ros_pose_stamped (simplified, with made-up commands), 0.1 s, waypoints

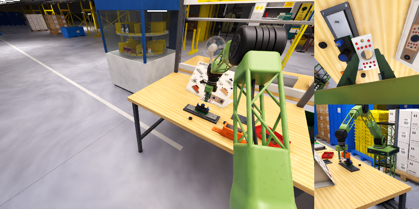R 963 164 98, 0 0 -100, 95 -30 0, 43. Base. Camera 22 226 666, 76 29 -58, 35 -94 0
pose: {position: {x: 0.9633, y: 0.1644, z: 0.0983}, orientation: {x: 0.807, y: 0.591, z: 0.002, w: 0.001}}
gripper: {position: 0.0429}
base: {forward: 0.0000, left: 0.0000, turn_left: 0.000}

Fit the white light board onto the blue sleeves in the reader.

pose: {position: {x: 0.9150, y: 0.1825, z: 0.1080}, orientation: {x: 0.811, y: 0.585, z: -0.001, w: 0.001}}
gripper: {position: 0.0389}
base: {forward: -0.0002, left: -0.0005, turn_left: 0.000}
